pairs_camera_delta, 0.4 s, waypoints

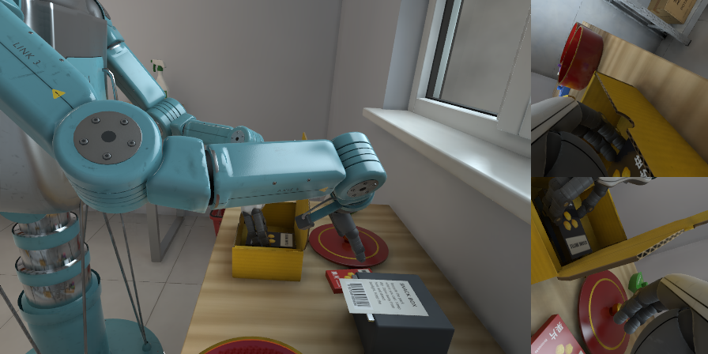R 157 118 584, 36 85 39, -11 -38 92, 66, tips 15 6 125, 21 87 125, 4 87 125. L -6 133 719, 30 90 31, 3 -33 94, 53, tips 15 -13 124, 22 -82 126, 4 -81 125. Base. Camera 1134, 4 -93 -35

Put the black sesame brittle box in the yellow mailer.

R: position x=+0 y=+0 z=+0 grip=+1 thumb thumb_x=+0 thumb_y=+0 thumb_z=+0 index index_x=+0 index_y=+0 index_z=+0 middle middle_x=+0 middle_y=+1 middle_z=+0 | L: position x=+0 y=+0 z=+0 rotation rx=+0.1 ry=-0.1 rz=+0.1 grip=+7 thumb thumb_x=+0 thumb_y=+3 thumb_z=+0 index index_x=+0 index_y=-4 index_z=+0 middle middle_x=+0 middle_y=-4 middle_z=+0
